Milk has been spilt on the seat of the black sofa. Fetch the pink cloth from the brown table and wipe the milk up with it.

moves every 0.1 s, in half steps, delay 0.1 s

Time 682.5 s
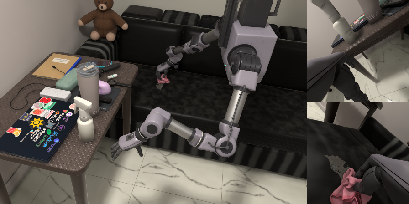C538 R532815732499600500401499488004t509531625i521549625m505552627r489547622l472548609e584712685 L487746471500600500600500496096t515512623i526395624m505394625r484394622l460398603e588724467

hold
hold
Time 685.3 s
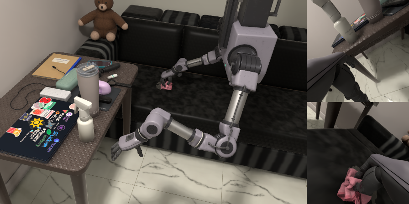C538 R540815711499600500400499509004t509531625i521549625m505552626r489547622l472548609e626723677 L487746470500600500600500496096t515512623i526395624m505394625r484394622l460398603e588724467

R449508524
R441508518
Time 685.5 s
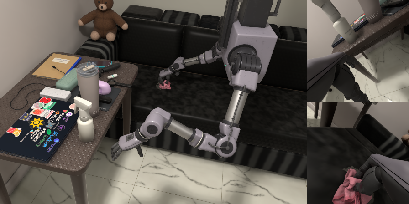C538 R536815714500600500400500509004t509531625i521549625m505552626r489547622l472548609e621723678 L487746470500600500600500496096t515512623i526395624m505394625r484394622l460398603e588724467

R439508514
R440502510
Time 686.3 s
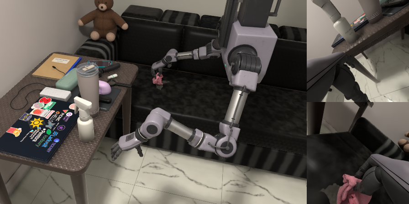C538 R522799719500600501400500509004t509531625i521549625m505552627r489547622l472548609e611721681 L487746470500600500600500496096t515512623i526395624m505394625r484394622l460398603e588724467

R483388510
R486390509
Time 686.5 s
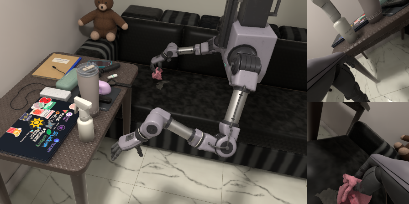C538 R520788720499600501400499509004t509531625i521549625m505552627r489547622l472548609e615716687 L487746470500600500600500496096t515512623i526395624m505394625r484394622l460398603e588724467

R488404509
R490428507
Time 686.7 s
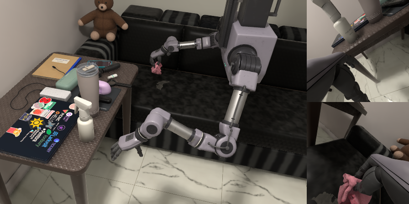C538 R518777721499600501400499509004t509531625i521549625m505552627r489547622l472548609e617709693 L487746470500600500600500496096t515512623i526395624m505394625r484394622l460398603e588724467

R493458502
hold
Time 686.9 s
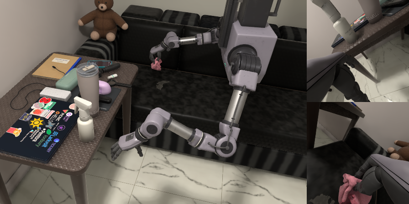C538 R517770722499600501400499509004t509531625i521549625m505552627r489547622l472548609e618703698 L487746470500600500600500496096t515512623i526395624m505394625r484394622l460398603e588724467

hold
R502502501
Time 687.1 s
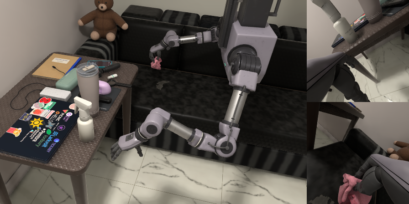C538 R517769721499600500400499509004t509531625i521549625m505552627r489547622l472548609e618702699 L487746470500600500600500496096t515512623i526395624m505394625r484394622l460398603e588724467

hold
hold
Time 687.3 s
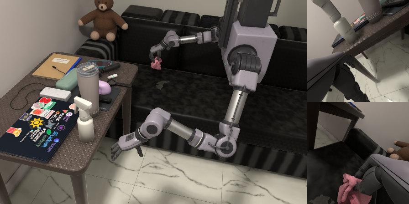C538 R517769721499600500400499509004t509531625i521549625m505552627r489547622l472548609e618702699 L487746470500600500600500496096t515512623i526395624m505394625r484394622l460398603e588724467

hold
R492482484499494502500
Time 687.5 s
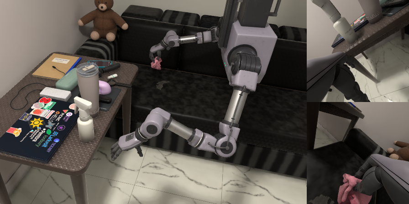C538 R517769722499600500400499509004t509531625i521549625m505552627r489547622l472548609e618702699 L487746470500600500600500496096t515512623i526395624m505394625r484394622l460398603e588724467

R484458465500486503500
R474434445501480506500
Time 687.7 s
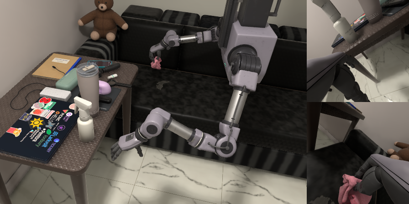C538 R516767719499600500400499506004t509531625i521549625m505552627r489547622l472548609e618701699 L487746470500600500600500496096t515512623i526395624m505394625r484394622l460398603e588724467

R468424436499478504500
R466418432499476504500
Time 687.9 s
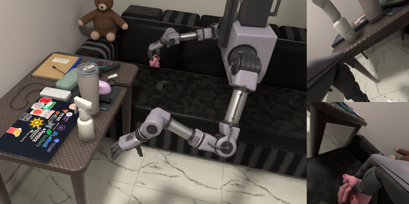C538 R513760714497600501400497499004t509531625i521549625m505552627r489547622l472548609e618697702 L487746470500600500600500496096t515512623i526395624m505394625r484394622l460398603e588724467

R464416428499474504500
R466416429499472504500
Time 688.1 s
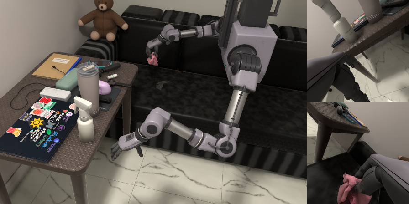C538 R510752707495600500401495490004t509531625i521549625m505552627r489547622l472548609e617693704 L487746470500600500600500496096t515512623i526395624m505394625r484394622l460398603e588724467

R464416428498472506500
R466416429496474505500
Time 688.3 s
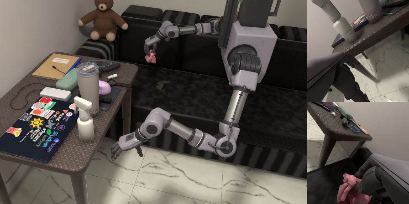C538 R506743699494600500402494480004t510531625i521549625m505552627r489547622l472548609e615691705 L487746470500600500600500496096t515512623i526395624m505394625r484394622l460398603e588724467

R465420426496474505500
R463424422498472503500
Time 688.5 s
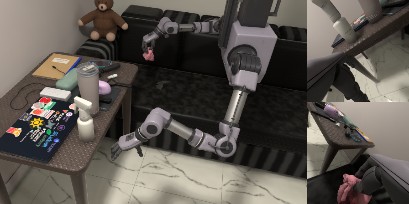C538 R503734692492600498405492471004t510531625i521549625m505552627r489547622l472548609e612691705 L487746470500600500600500496096t515512623i526395624m505394625r484394622l460398603e588724467

R462434417498472503500
R462444411498472503500
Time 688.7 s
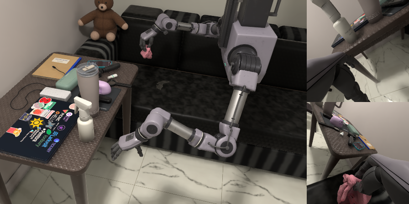C538 R499727684491600497408490462004t510531625i521549625m505552627r489547622l472548609e606696702 L487746470500600500600500496096t515512623i526395624m505394625r484394622l460398603e588724467

R461454406499470502500
R460464397500468500500
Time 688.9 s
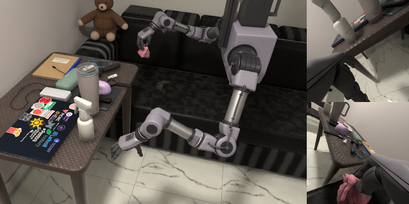C538 R496723677490599495411489456004t511532625i521550625m505552627r489547622l472548609e598704696 L487746470500600500600500496096t515512623i526395624m505394625r484394622l460398603e588724467

R461476396500470500500
R462486391500468500500
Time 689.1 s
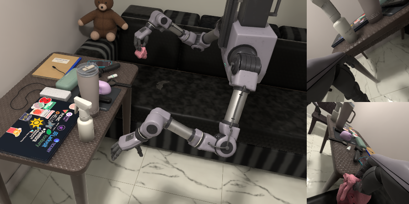C538 R491718664491599494418489444004t511532625i521550625m505552627r489547622l472548609e587712686 L487746470500600500600500496096t515512623i526395624m505394625r484394622l460398603e588724467

R463494392501470498500
R463498392501470498500
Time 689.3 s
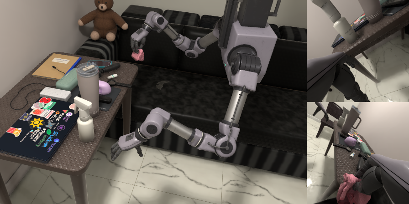C538 R487717653491599493425489435004t511532625i521550625m505552627r489546621l472548609e576717674 L487746470500600500600500496096t515512623i526395624m505394625r484394622l460398603e588724467

R463498392500470500500
R462498391500468500500
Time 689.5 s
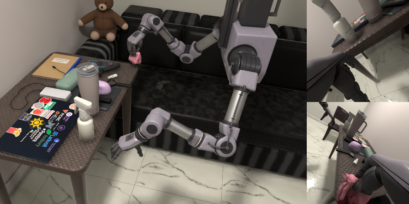C538 R483717642492599493432489427004t512532625i521550626m505552627r489546621l472548609e567720660 L487746470500600500600500496096t515512623i526395624m505394625r484394622l460398603e588724467

R464500395500470500500
R466510402500472500500
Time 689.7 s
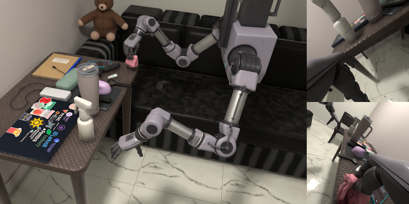C538 R479716631493599492441489420004t512532625i521550626m505552627r489546621l472548609e559720648 L487746470500600500600500496096t515512623i526395624m505394625r484394622l460398603e588724467

R471522416500476500500
R481536446500484500500
